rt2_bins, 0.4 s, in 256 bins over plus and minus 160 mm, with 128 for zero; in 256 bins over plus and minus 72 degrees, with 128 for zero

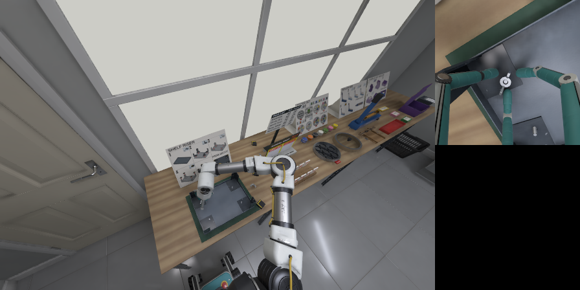R 521 -106 21, 11 10 -99, -84 -52 -15, 34, tips 0 -23 199, 20 11 199, -21 12 199. Base. Camera 171 -42 959, 59 -29 -75, -44 -90 0

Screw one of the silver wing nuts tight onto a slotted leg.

0 124 126 130 128 125 140 190 128 124 128 131 130 128 125 130 128 128 128 128
